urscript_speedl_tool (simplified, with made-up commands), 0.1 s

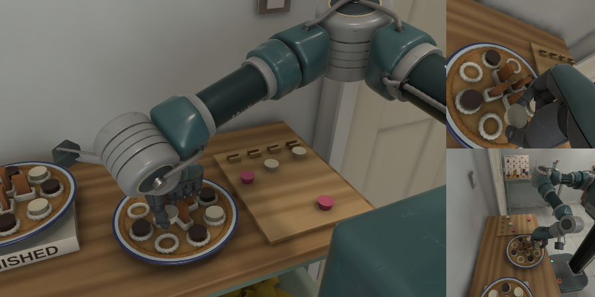R -84 426 451, 2 100 4, 18 -4 98, 14, tips 15 26 124, 16 65 125, 6 45 63, -10 42 56, -22 42 51. Base. Camera 528, 0 56 83, 100 0 0

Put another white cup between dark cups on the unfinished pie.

speedl(in_tool([0.014, -0.015, 0.091, 0.01, 0.02, 0.10]), a=5)
rq_move(254)
set_thumb([0.000, 0.000, 0.000])
set_index([0.000, 0.000, 0.000])
set_middle([0.000, 0.000, 0.000])
set_ring([0.000, 0.000, 0.000])
set_little([0.000, 0.000, 0.000])
set_base([0.000, 0.000, 0.00])
